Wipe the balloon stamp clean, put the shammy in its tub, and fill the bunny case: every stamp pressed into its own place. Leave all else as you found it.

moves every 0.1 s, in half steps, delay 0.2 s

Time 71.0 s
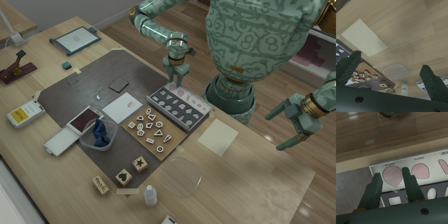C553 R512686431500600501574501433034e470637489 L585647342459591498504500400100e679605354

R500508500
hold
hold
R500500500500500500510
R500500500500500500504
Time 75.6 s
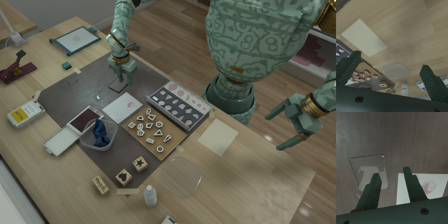C553 R453681426501600500589499455038e463619498 L585647342459591498504500400100e679605354

R411508496500486502500
R453524498
R485526499
R498512500
hold
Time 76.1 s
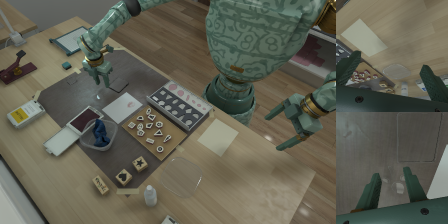C553 R431685426501600500594499465038e463624490 L585647342459591498504500400100e679605354

hold
R502500500
hold
R502500500500498500479
hold
hold
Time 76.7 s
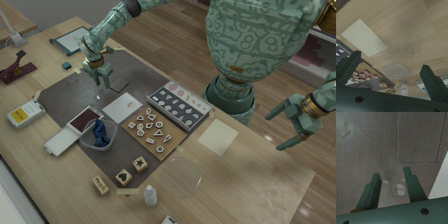C553 R431685426500600500594500465038e464625489 L585647342459591498504500400100e679605354

hold
R500502502
R498512502500496500500
R498524502500490500500
R498526500
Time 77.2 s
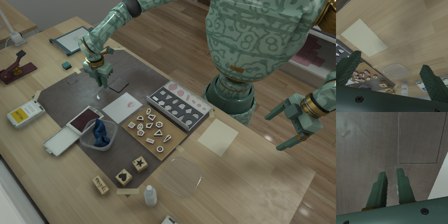C553 R431686426500600500594500466017e464625489 L585647342459591498504500400100e679605354

R500520500498496500500
R500510502
R500504502
hold
hold
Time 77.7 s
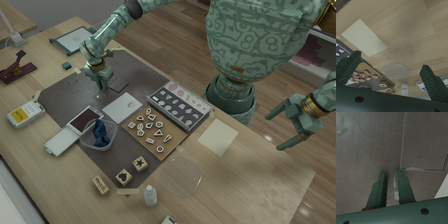C553 R431690426500600499596500471017e465628489 L585647342459591498504500400100e679605354

R500504500500500500491
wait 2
R500504502500500500497
R500496502
R500478502
R504456499
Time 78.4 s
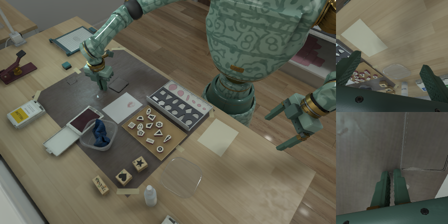C553 R430690426500600499596500471008e465628489 L585647342459591498504500400100e679605354

R510442500
R538450498
R582476491
R614494486
R628500485e504506511
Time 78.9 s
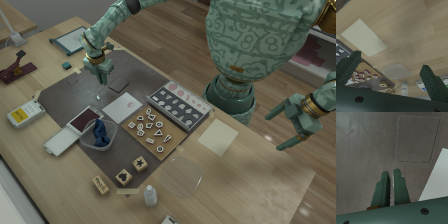C553 R434680425500600499596500471008e463622492 L585647342459591498504500400100e679605354

R630502487e506514501
R630500485e506520489
R630500485502502498500e507528474
R632500485e509536465
R630500485500500498500e511540455
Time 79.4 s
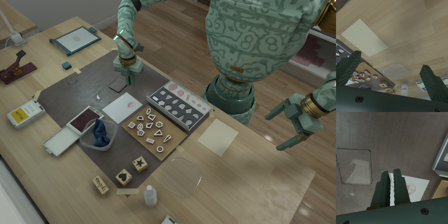C553 R467679422499600499596501471008e464623494 L585647342459591498504500400100e679605353

R630500485e515544444
R630500485e520546430
R629498483e526544419
R623502484e531542414
R616504488e535538413
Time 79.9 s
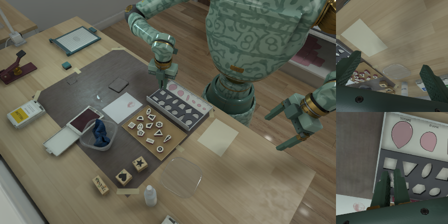C553 R502680418499600500595500470008e467634480 L585647342459591498504500400100e679605353

R588514492e534532440
R542528495e529530484
R512528499
R502514502
R500504500
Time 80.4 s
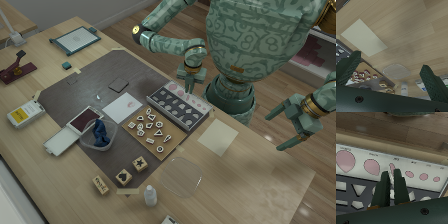C553 R527683415499600500595500470008e476644463 L585647342459591498504500400100e679605353

hold
hold
hold
hold
R498498500
hold
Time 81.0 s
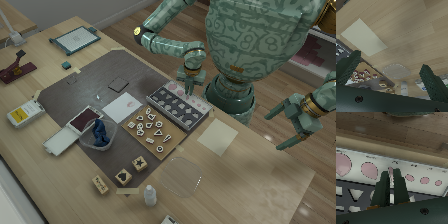C553 R527685415500600500595500470008e477645465 L585647342459591498504500400100e679605353

hold
hold
R500510500
R500520500
R502520502
R500514500
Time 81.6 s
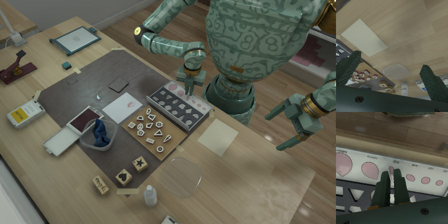C553 R527686415500600500595500470008e477646465 L585647342459591498504500400100e679605353

R500508500
hold
hold
R500500502500500500504
hold
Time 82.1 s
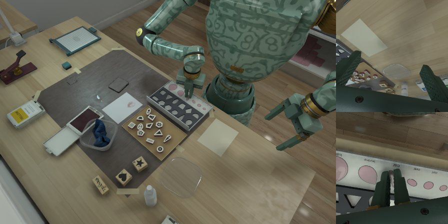C553 R527689415500600500595500470008e479648467 L585647342459591498504500400100e679605353

hold
hold
R500498500
R500494500
R500490500
R500490502
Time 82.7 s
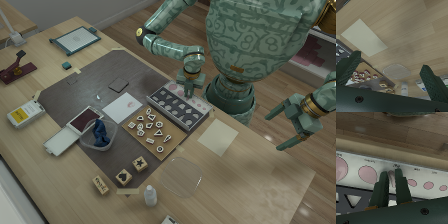C553 R527689415500600500595500470012e478647467 L585647342459591498504500400100e679605353

R500492502
hold
hold
hold
R500498500500500500488
hold
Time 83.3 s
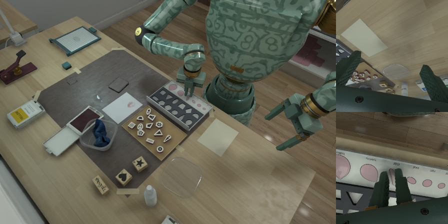C553 R527687415500600500595500470012e478646466 L585647342459591498504500400100e679605353

hold
hold
R499500496
R498500488
R495502487
R496506493
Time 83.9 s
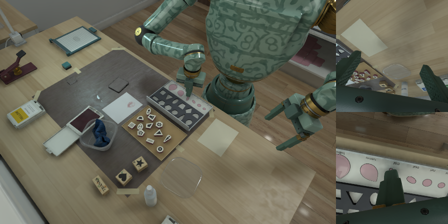C553 R527687415500600500595500470000e478646466 L585647342459591498504500400100e679605353

R500510500
R500512502
R500510500
Re510510508
R500506500
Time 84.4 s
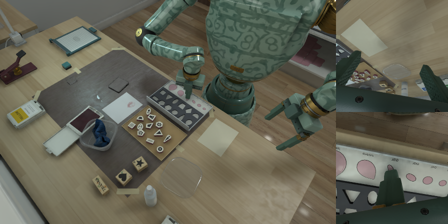C553 R526689413500600499595500470000e478647465 L585647342459591498504500400100e679605353

R500496502
R500492502
hold
hold
R500498500
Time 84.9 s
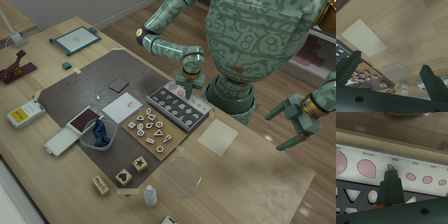C553 R526688413500600500595500470000e479647465 L585647342459591498504500400100e679605354

hold
R498490500500500500513
R496472501
R470466502
R425474503
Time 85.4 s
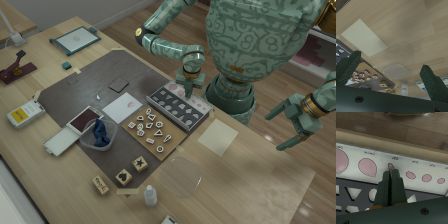C553 R526686413500600500595500470013e478646465 L585647342459591498504500400100e679605354

R393486504e466468562
R378494503e472472569
R372498502e477468564
R370498503e481468555
R370498505e485470544
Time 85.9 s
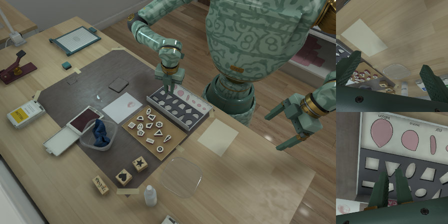C553 R502681413501600500595499470013e470638475 L585647342459591498504500400100e679605354

R372500504e488474531
R372500502e490480520
R372500502e493486508
R372500504e495492497
R370498505500502502500e495496485
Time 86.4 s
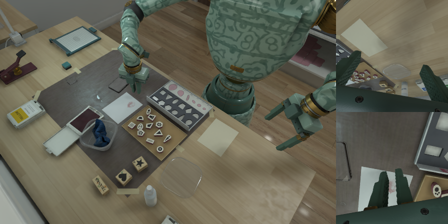C553 R466681414501600500595499470013e466630486 L585647342459591498504500400100e679605354

R374500502
R380502501
R406508501
R445520501
R477524499
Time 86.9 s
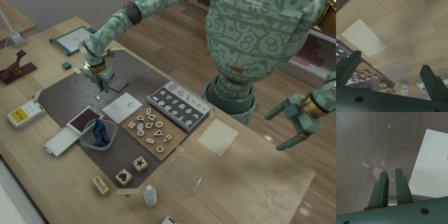C553 R433682415501600500595499469013e464629480 L585647342459591498504500400100e679605353

hold
hold
hold
hold
hold
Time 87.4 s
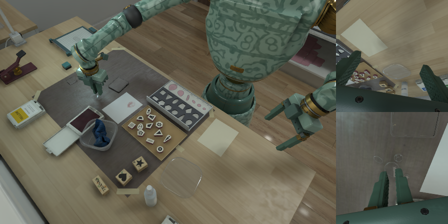C553 R428685415500600500595500469013e465630476 L585647342459591498504500400100e679605353

R500500502500500500524
hold
hold
hold
R500502500
R500512498498502500500
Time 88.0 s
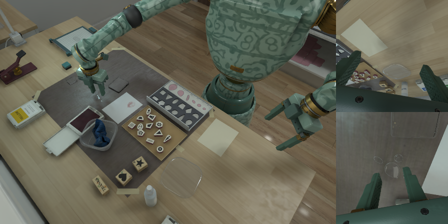C553 R428685415500600500595500469037e465630476 L585647342459591498504500400100e679605353

R502524498
R502526500
R502518500
R500508500
R500502500
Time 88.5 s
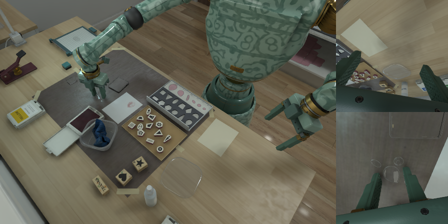C553 R428690414500600500595500468037e466632476 L585647342459591498504500400100e679605353

hold
hold
R500502500500500500489
hold
R500502500500500500497
hold
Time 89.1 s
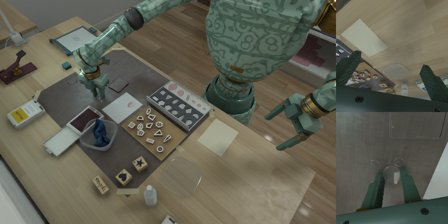C553 R428691414500600500595500468027e466632475 L585647342459591498504500400100e679605353

R500492500
R500478500
R502458502
R507444503
R531450504500502500500
R573474505500504500500
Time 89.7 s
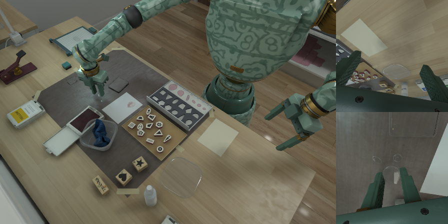C553 R428684414500600500595500468027e465630476 L585647342459591498504500400100e679605353

R606492508502506498500
R620500507502506498500e506500540
R624502507500506498500e507502531
R624502509500506498500e505502522
R624500509502506498500e502504512
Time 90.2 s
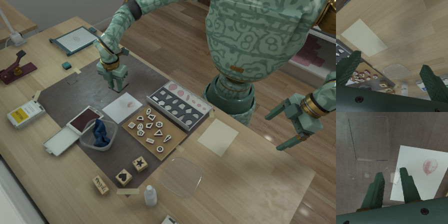C553 R451679416499600500593501464027e464627486 L585647342459591498504500400100e679605354

R624500507502506498500e504510499
R626502506500506498500e508518488
R626502508500506498500e510524480
R624500509500506498500e511528467
R624500507502506498500e515532454
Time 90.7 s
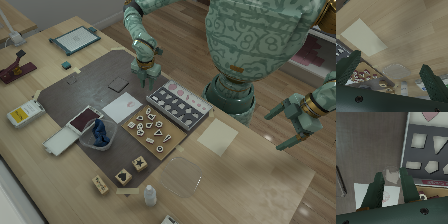C553 R485679418499600500591501459027e465629488 L585647342459591498504500400100e679605353

R620502506502506498500e520536447
R611506505500504498500e525538446
R581518506500504498500e525536462
R537528502e522530489
R510526500
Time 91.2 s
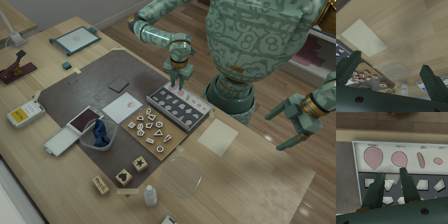C553 R516680420500600500589500455027e470638476 L585647342459591498504500400100e679604354

R502512500
hold
hold
R498510502
R498520502
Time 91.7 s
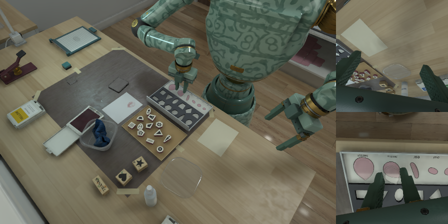C553 R518685420500600500589500454027e473643475 L585647342459591498504500400100e679605353

R500522500
R502516500
R500508500
hold
hold
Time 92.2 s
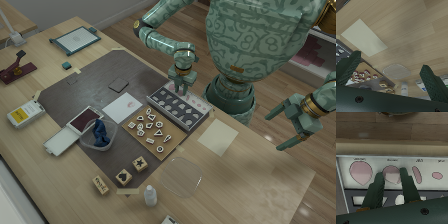C553 R518689420500600500589500454027e475645477 L585647342459591498504500400100e679605353

hold
R500500502500500500504
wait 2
R500500500
R500498500
R500494500
R500490500
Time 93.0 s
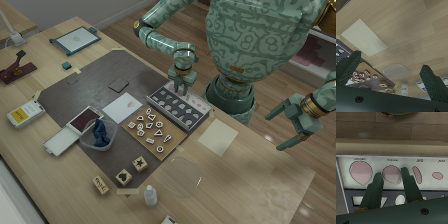C553 R518689420500600500589500454031e475645477 L585647342459591498504500400100e679605353

R500490500
R500492502
hold
hold
hold
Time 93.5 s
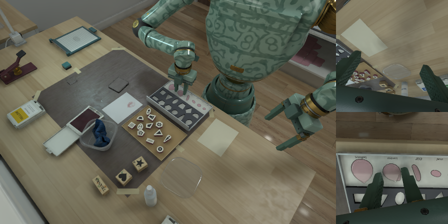C553 R518687420500600500589500454031e474644476 L585647342459591498504500400100e679605353

R500500500500500500469
hold
hold
hold
R502502500
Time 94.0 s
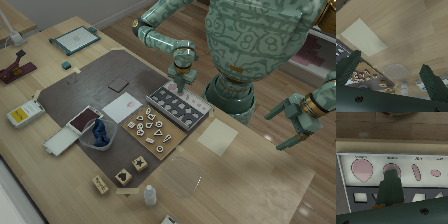C553 R518687420500600500589500454000e474644476 L585647342459591498504500400100e679605353

R502506500
R500510500
R500512500
R500512500
hold
R500506502
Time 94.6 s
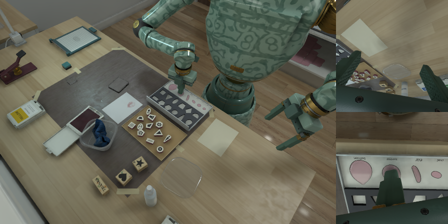C553 R518688420500600500589500454000e475644476 L585647342459591498504500400100e679605353

R500498502
R500494502
R500494502
R500496500
hold
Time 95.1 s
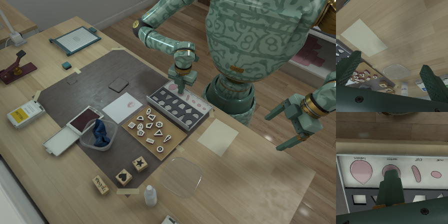C553 R518688420500600500589500454000e474644476 L585647342459591498504500400100e679605353

hold
hold
R498480500500498500533
R486464501e485482497
R447468501500496500500
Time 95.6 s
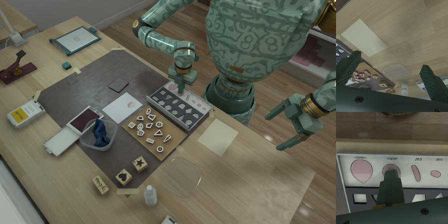C553 R518687420500600500589500454003e474644476 L585647342459591498504500400100e679605353

R406480499500492500500
R381490498500490500500
R373496498500488500500e481462555
R371500498498488502500
R371500498498488502500
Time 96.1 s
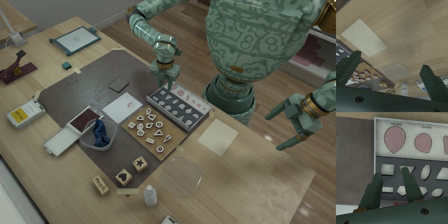C553 R493681419501600500592499461033e467633486 L585647342459591498504500400100e679605354

R369498499500488502500
R369498499500488502500e493486508
R369500499498490502500e497496496
R371500498500490502500e499502484
R375500500500488502500e498506472
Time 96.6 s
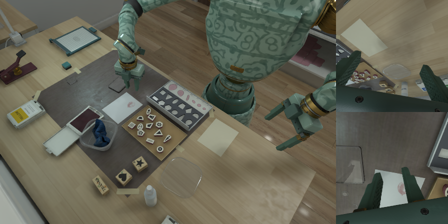C553 R461681419501600500595499470033e465627491 L585647342459591498504500400100e679605354

R387504497500488502500
R422516498
R463526498498496502500
R488520501
R498508500500500502500
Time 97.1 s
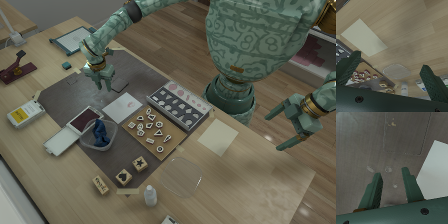C553 R434684418501600500598499478033e464629484 L585647342459591498504500400100e679605353

hold
hold
hold
hold
R502512500500500500491
R502526500
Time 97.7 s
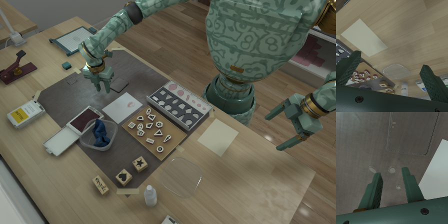C553 R433685418500600500598500479033e465630483 L585647342459591498504500400100e679605354

R500528500
R502520500
hold
R500502502
hold
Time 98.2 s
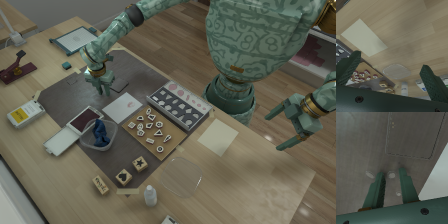C553 R433691418500600500598500479024e466632482 L585647342459591498504500400100e679605353

hold
R500502502500500500488
hold
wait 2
R500494500
R500478502500500500496
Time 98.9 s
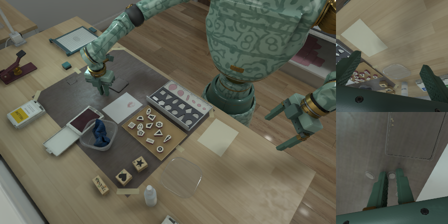C553 R433691418500600500598500479015e466632482 L585647342459591498504500400100e679605354

R502458502
R506444501
R534450495
R575474488
R607492486
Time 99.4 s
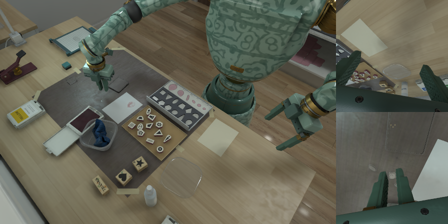C553 R434681418500600499598500478015e464628483 L585647342459591498504500400100e679605353

R621498483e507512505
R625500482
R625502480
R625502480
R625500480
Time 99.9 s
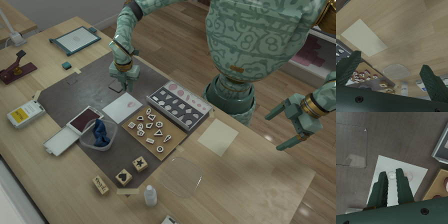C553 R464679414499600500598501479015e465629486 L585647342459591498504500400100e679605354

R627500482e514530452
R625500482e521534443
R625500480e523530434
R623498480e525526425
R623498480e530524418
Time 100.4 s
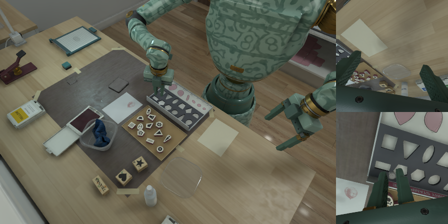C553 R497680408499600500598501478015e468635475 L585647342459591498504500400100e679605353

R623500480e537522413
R617502484e545518415
R609506485e551518422
R581516489e547522449
R538528494e532528489
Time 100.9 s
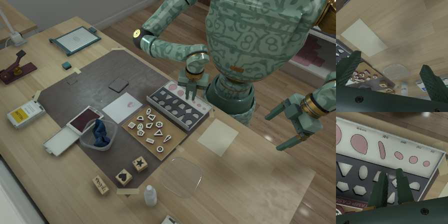C553 R530680404499600500598501479015e477641453 L585647342459591498504500400100e679605353

R508526498e519524512
hold
R500502502500500500500
hold
hold
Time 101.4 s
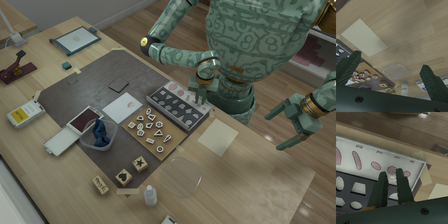C553 R538685402500600500598500478015e485647448 L585647342459591498504500400100e679605353

R500510500
R500520500
R500520500
R500516500
hold
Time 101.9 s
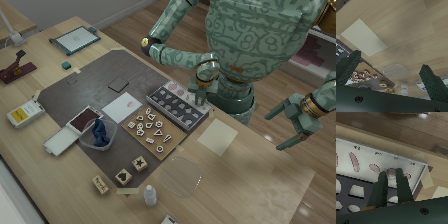C553 R538688402500600500598500478015e486648449 L585647342459591498504500400100e679605353

hold
hold
R500500502500500500510
R500500502500500500504
hold
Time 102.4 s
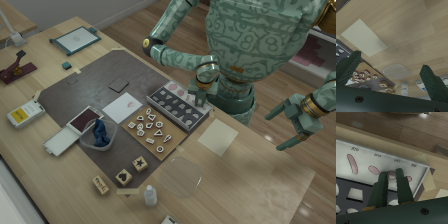C553 R538689402500600500598500478017e487649450 L585647342459591498504500400100e679605353

R500500500
R500498500
R500494500
R500490500
R500490500
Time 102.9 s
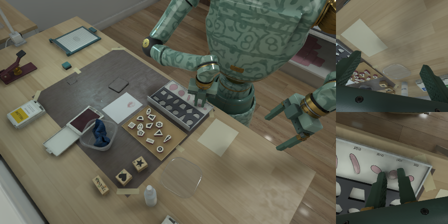C553 R538689402500600500598500478019e487649450 L585647342459591498504500400100e679605354

R500492502
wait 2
R500500500
hold
R500500500500500500481
hold
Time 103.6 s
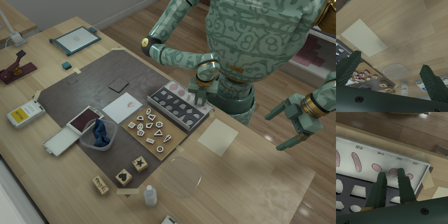C553 R538687402500600500598500478019e486648449 L585647342459591498504500400100e679605354

hold
hold
R500502502
R500506502
R500510500
